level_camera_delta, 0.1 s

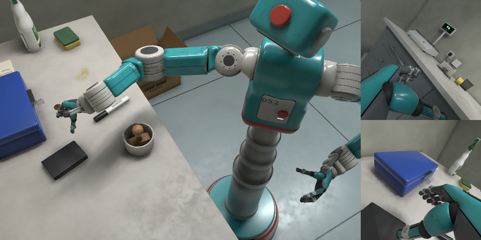R -313 737 559, -39 87 -31, -66 -4 75, 58, tips 10 -3 82, 14 64 83, 2 65 83, -8 65 80, -18 65 69. L 317 822 417, -99 -10 -4, -2 -11 99, 63, tips 10 8 81, 14 -69 82, 3 -70 83, -8 -70 80, -19 -69 68. Camera 859, 0 79 61, 100 1 0

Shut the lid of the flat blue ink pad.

done
